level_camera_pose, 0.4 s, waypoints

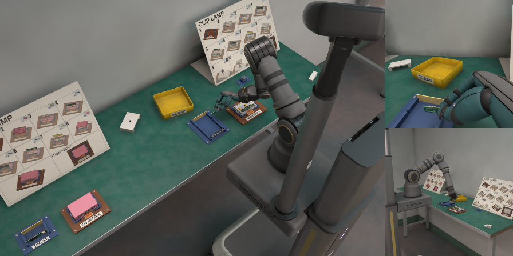R 87 1192 1092, -62 65 -45, -58 1 81, 0, tips 12 34 104, 14 43 105, 5 37 55. Base. Camera 1252, -1 77 64, 100 1 0
R522798523438565455442501581000t500500500i500500500m500500500 B500500500

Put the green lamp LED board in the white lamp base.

R545799537436565459449504586000t502510497i502490496m500501498
